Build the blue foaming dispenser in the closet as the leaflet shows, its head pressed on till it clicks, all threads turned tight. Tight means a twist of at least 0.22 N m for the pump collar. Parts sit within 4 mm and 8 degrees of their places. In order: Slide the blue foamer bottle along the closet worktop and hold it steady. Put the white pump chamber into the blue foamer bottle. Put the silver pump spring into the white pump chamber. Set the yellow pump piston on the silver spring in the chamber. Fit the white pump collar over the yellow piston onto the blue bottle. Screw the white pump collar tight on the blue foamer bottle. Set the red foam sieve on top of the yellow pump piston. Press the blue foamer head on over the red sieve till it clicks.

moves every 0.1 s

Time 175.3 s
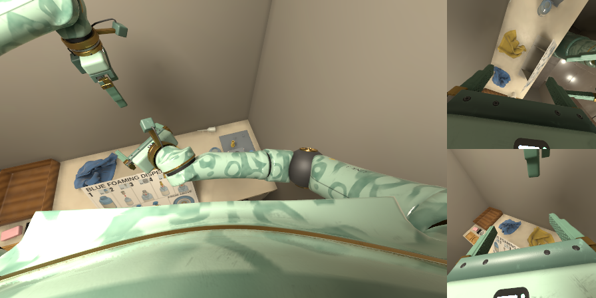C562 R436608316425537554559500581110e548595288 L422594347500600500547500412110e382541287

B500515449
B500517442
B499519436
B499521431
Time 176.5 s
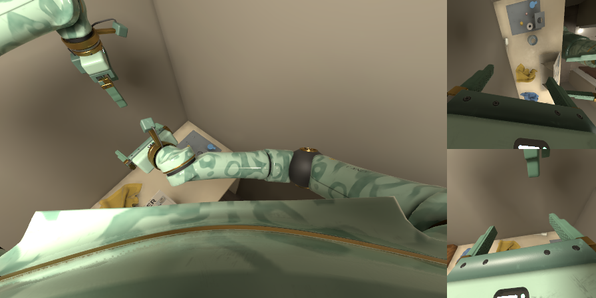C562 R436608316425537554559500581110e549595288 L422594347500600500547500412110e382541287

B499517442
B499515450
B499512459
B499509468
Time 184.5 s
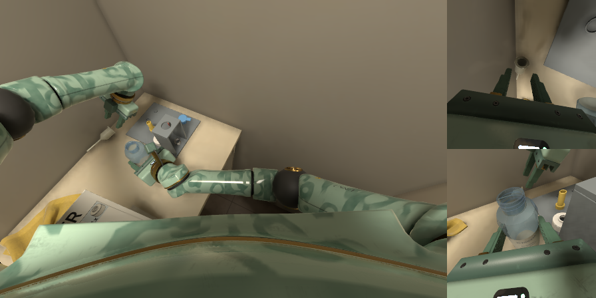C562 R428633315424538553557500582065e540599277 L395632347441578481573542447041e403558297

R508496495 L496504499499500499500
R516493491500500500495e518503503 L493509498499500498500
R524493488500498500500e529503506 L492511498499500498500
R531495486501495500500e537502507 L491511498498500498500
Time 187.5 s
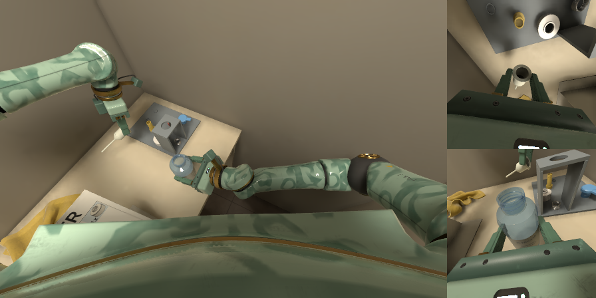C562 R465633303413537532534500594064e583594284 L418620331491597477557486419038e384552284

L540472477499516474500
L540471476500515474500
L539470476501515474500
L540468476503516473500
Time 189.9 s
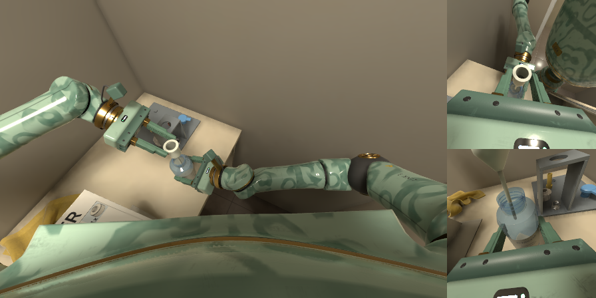C562 R466633303413538532534500594064e583594284 L466597302583549474473495404038e374566262

L500522499496500498500
L500517500
L500513500
L500509500500500500500
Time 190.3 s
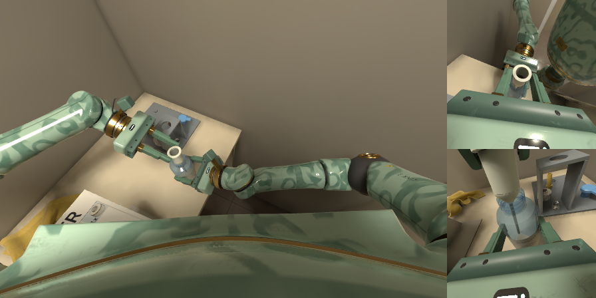C562 R466633303413538532534500594064e583594284 L466607302585545472473491404038e376570261

L500505501
L498503502
L497503504
L499502502503499502500
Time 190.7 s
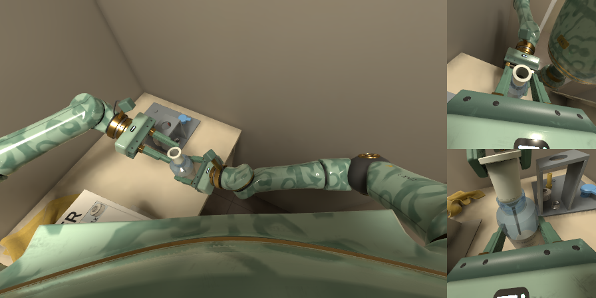C562 R466633303413538532535500594064e583594284 L465608303585545471472491404038e377571262

L501502501505499503500
L501503499507500504500
L501505498507500505500
L502506498506499504500
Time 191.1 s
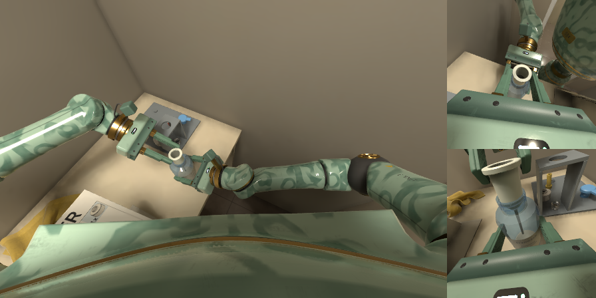C562 R466633303413537532535500594067e583594284 L466610302582552476473498404038e376570260

L501506498505500503500
L501506499
L501506500
L500503500
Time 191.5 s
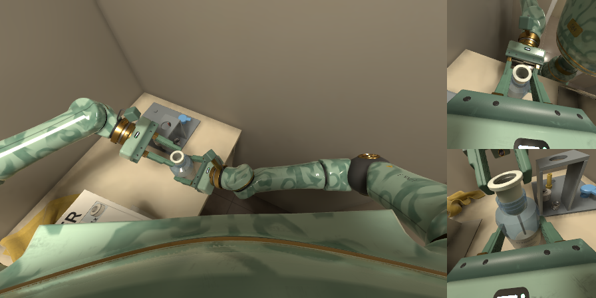C562 R466633303413537532535500594068e583594284 L466613302580555478473501404038e376571260

hold
hold
hold
R500500500500500500504 L500500500500500500510
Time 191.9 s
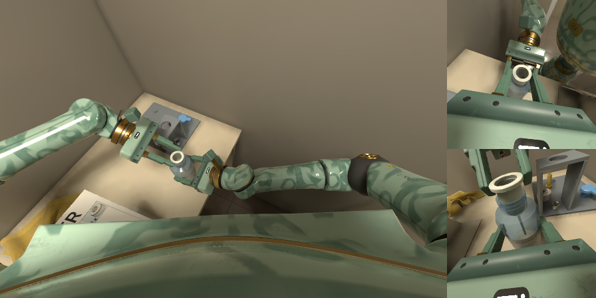C562 R466633303413537532534500594068e583594284 L466613302580555478473501404038e376571260

L500500500500500500507
hold
hold
L500497501
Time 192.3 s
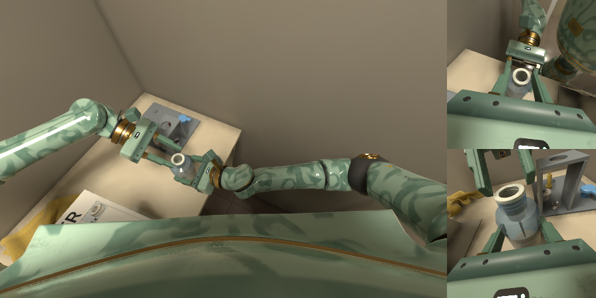C562 R466633303413537532534500594068e583594284 L466613302581555478473501404045e376571260

L499494503501499500500
L494492509502499500500
L487492517503499500500
L478490524505498499500
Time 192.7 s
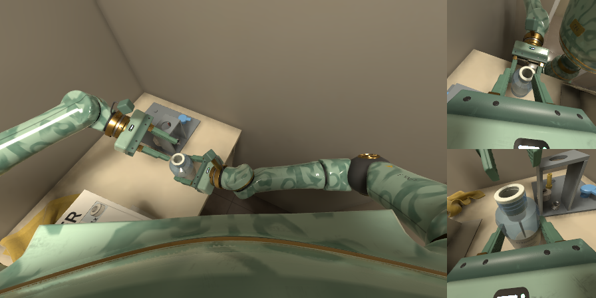C562 R466633303413537532534500594068e583594284 L462610308581556481475505403045e375569260

L468485530508498499500
L462487531508498501500
L461495530505499504500
L463510528500499507500e503494512
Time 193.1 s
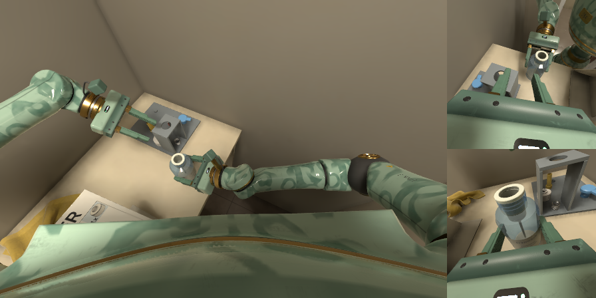C562 R466633303413537532534500594068e583594284 L448606319580559488477513404045e374565261

L465528525495498510500e509500518
L473540522493498511500e515508521
L483545520493499510500e521513525
L497539519495499504500
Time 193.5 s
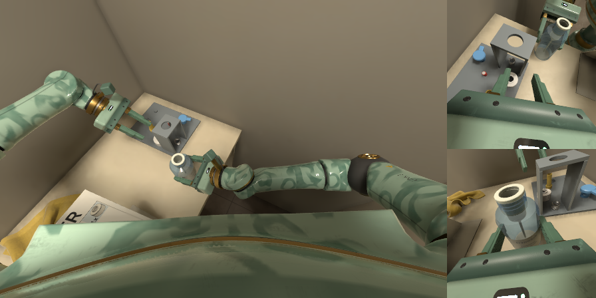C562 R466633303413537532534500594068e583594284 L435623331572568483477500403045e380568270

L510527519497499496500
L516517517498499491500
L516510513499499491500
L511506508500499494500
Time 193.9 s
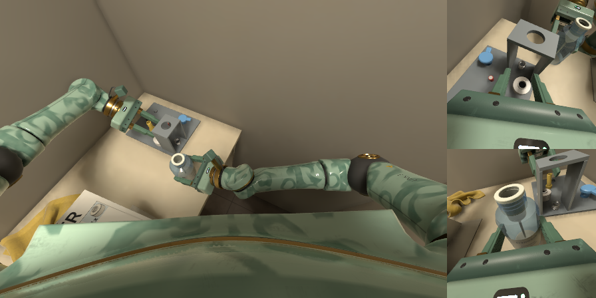C562 R466633303413537532534500594068e583594284 L441630337579558483479500402045e391574278

L505503503
hold
hold
hold
L500500499499500500481
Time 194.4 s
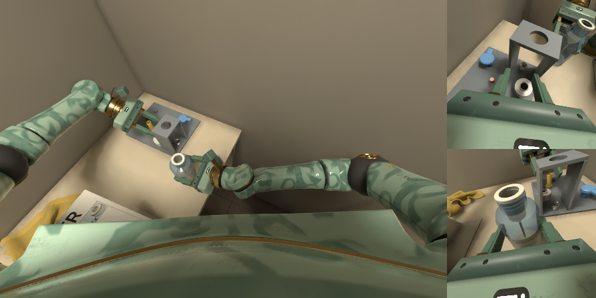C562 R466633303413537532534500594068e583594284 L442630338580558483479501402045e392575279

hold
L501499500500500500500
hold
L502501499
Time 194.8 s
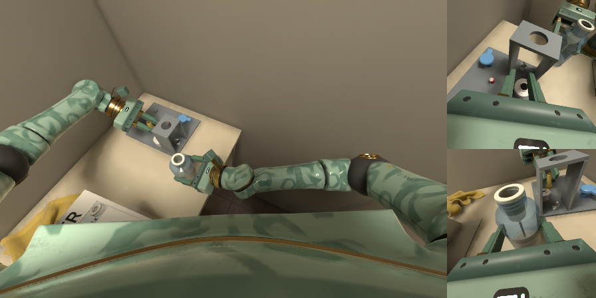C562 R466633303413537532534500594068e583594284 L442630338580557483479500402026e392575279

L506505496500499500500
L510507494500498501500
L511507494
L511508494500499500500
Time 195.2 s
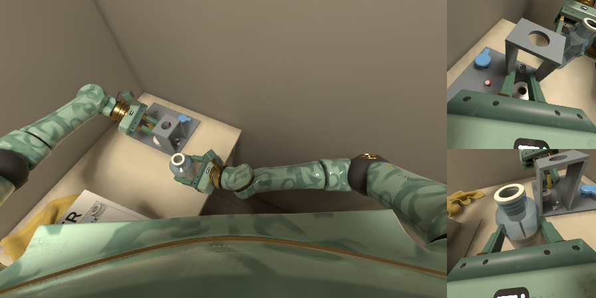C562 R466633303413537532534500594068e583594284 L445632336580558484481500402026e392577277

L511508494500498500500
L511509495
L511509496
L511510497
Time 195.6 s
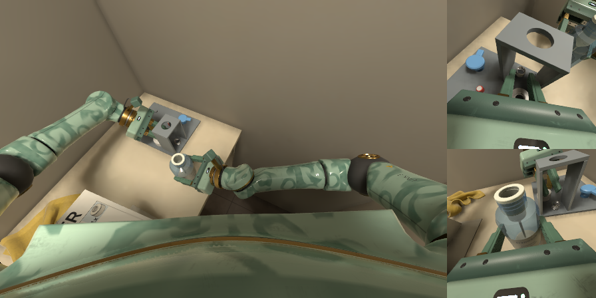C562 R466633303413537532534500594068e583594284 L450637334580558486483500402026e393580276

L511510498
L510509498
L508508498
L507506498
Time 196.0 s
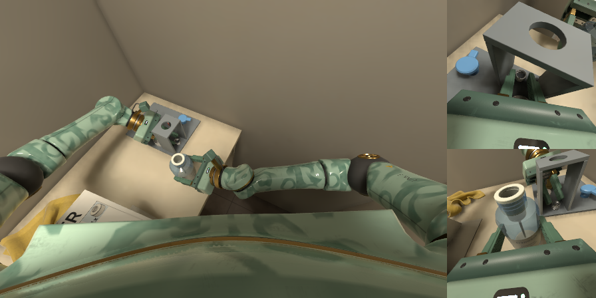C562 R466633303413537532534500594068e583594284 L454641333580558485482500402026e396582276

L506505499
L504503499
hold
hold
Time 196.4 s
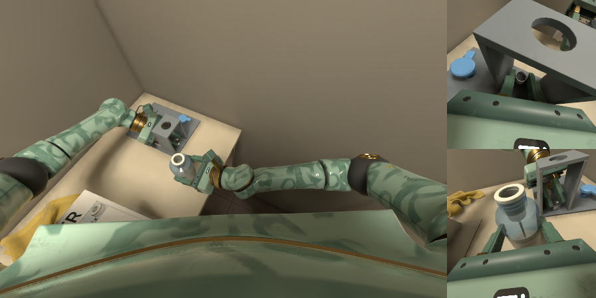C562 R466633303413537532534500594068e583594284 L456643333580558486482500402026e397583276

hold
L500500500500500500492
hold
hold
hold
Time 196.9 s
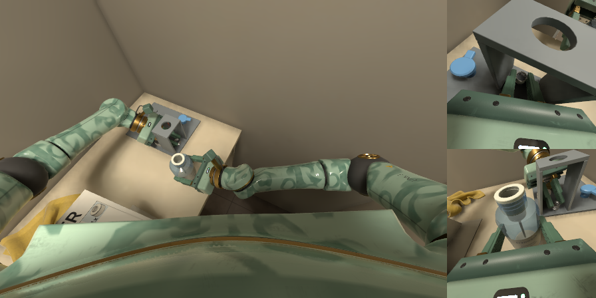C562 R466633303413537532534500594068e583594284 L456643333580558486482500402022e397583276

L496493501500500500494
L490482503
L483475504
L479473506
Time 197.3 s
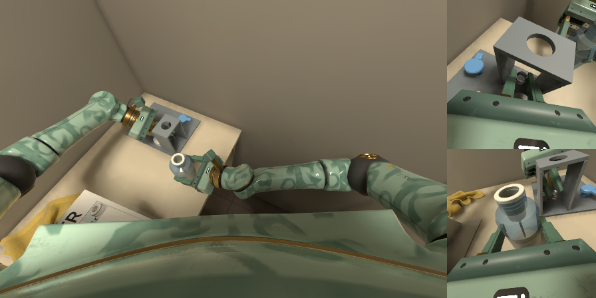C562 R466633303413537532534500594068e583594284 L451635334580558486483500402022e393580276

L477475507
L476478507
L478479505501500503500e488483501
L481478502504501508500e483480497
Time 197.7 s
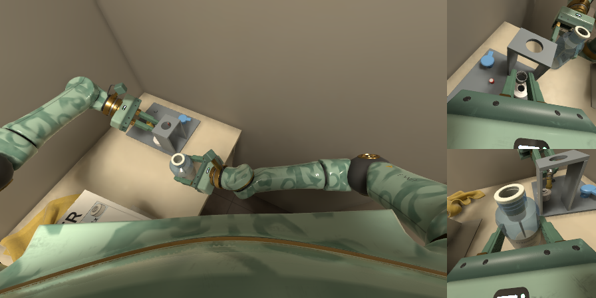C562 R466633303413537532534500594068e583594284 L441625337578561487483501402022e388574276

L486473498506502512500e479478493
L490467492508503516500
R500500499 L500463484506505514500
L515464475502507507500
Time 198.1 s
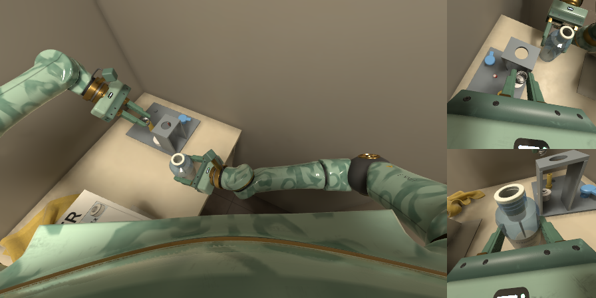C562 R466633303413537532534500594068e583594284 L439610332563577489476506403022e378563272

L528470467498507501500
L537476460497508499500
L542485456497508499500
L544494455497508500500
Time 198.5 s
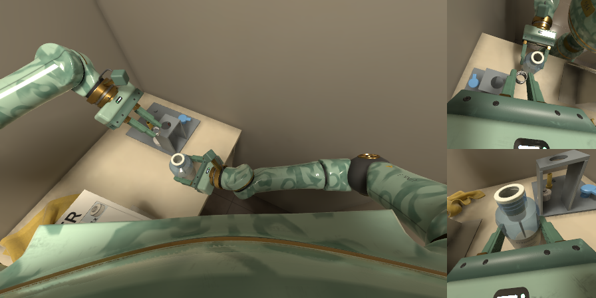C562 R465633303413537532534500594068e583594284 L455602315561577480466503406022e376560270

L542502458497508500500
L536511465497507500500
L525516474498505499500
L512516486499503499500
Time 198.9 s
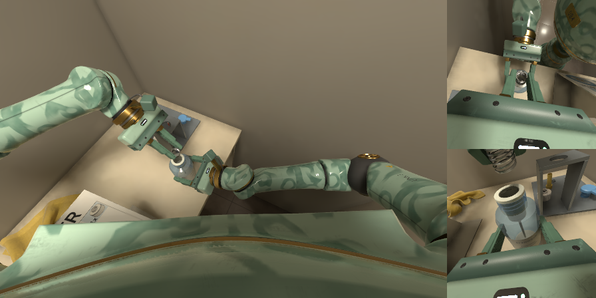C562 R465633303413537532534500594068e583594284 L469607301559576472457500410022e379565272

L504512494
L501505498
hold
hold
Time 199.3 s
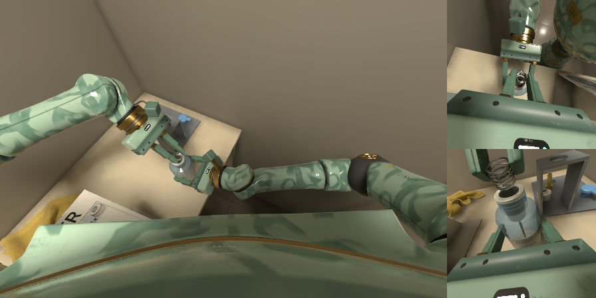C562 R466633303413537532534500594068e583594284 L469609301559576472457500410022e380566272

L497502501
L494504501501500501500
L495505501
L498505500
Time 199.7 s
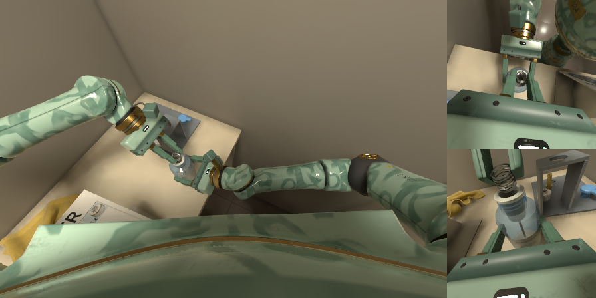C562 R466633303413537532534500594068e583594284 L467611301558577472457500410022e380566271

L500504500
L502503499
L502502499499500499500
L502501499499500498500
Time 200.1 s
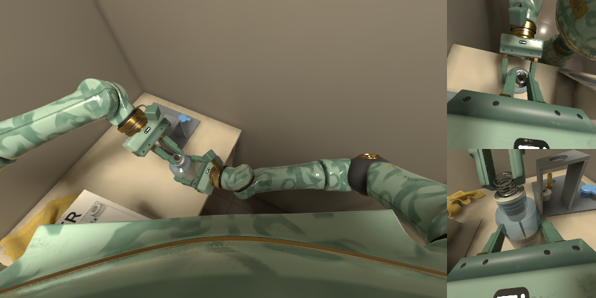C562 R465633303413537532534500594068e583594284 L468612301559576472457500410022e380567271

L501501499498500496500
L500501500497500494500
L499500500496500491500
L498500500495500489500
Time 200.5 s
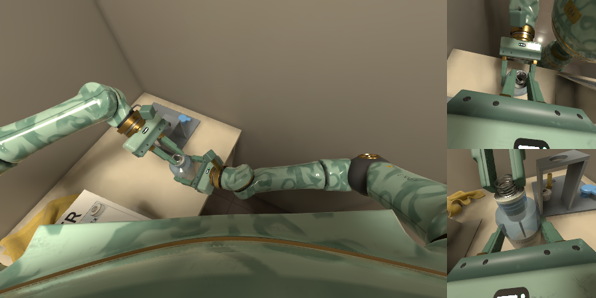C562 R466633303413537532534500594068e583594284 L468612301567567468457500410022e380569269

L498499501495500490500
L499499501496500492500
L500499500498500495500
hold
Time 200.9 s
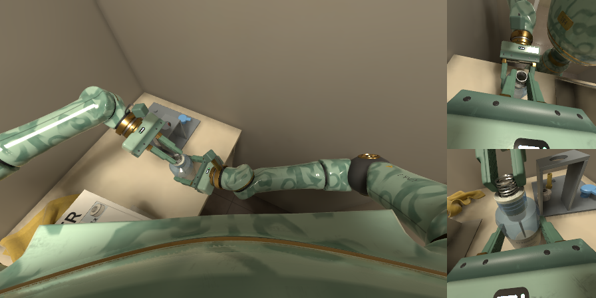C562 R466633303413537532534500594068e583594284 L467612301573558465457500410022e380571267

hold
L500500499500500500511
hold
L500500500
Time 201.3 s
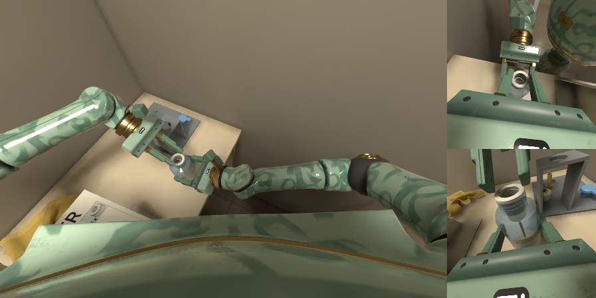C562 R466633303413537532534500594068e583594284 L467612301573558465457500410033e380571267

hold
L499499500
L496496503501501502500
L492494509503501505500
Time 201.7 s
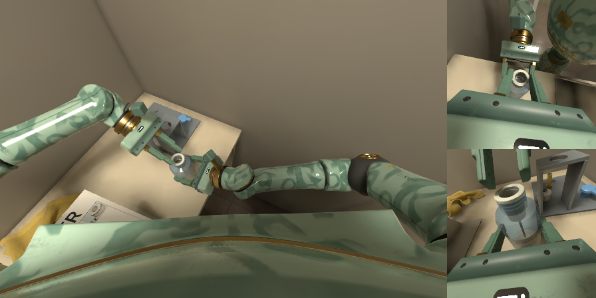C562 R466633303413537532534500594068e583594284 L466611302572560465456500410033e380570267

L482494520506501510500
L471496530510502515500
L463498541513504519500
L458500548515505522500
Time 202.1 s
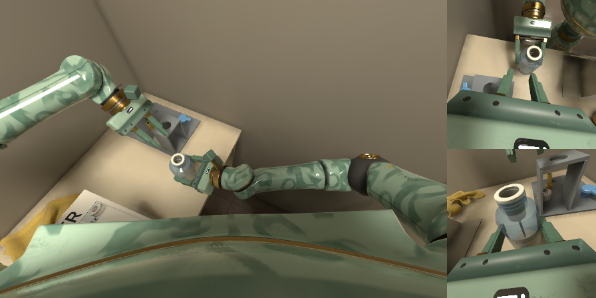C562 R466633303413537532534500594068e583594284 L453610317554580474452504412033e380564273

L457505551515506524500
L458511552515507524500
L462520551514509523500
L467527547512509521500
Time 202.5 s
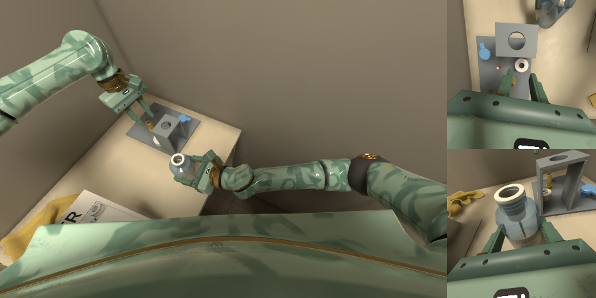C562 R466633303413537532534500594068e583594284 L435616339521597488440503420033e386560282

L475528536509508517500e519505515
L483524524507506512500
L492514512
L498505503
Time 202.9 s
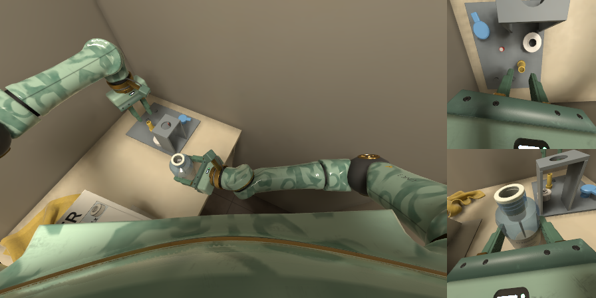C562 R466633303413537532534500594068e583594284 L428625348506600494435500424033e392563287

hold
hold
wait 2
L500508499
L500516498501500501500
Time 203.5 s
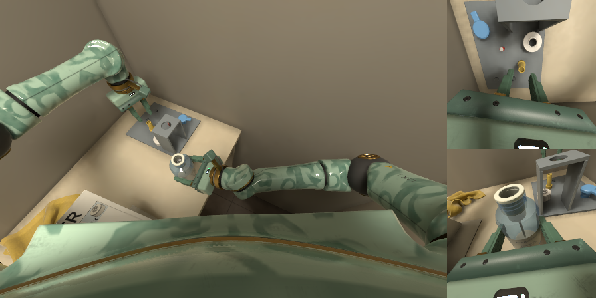C562 R465633303413537532534500594068e583594284 L428626348506600495435500424033e392563287

L501519499
L501519500
L500516500
L500511499
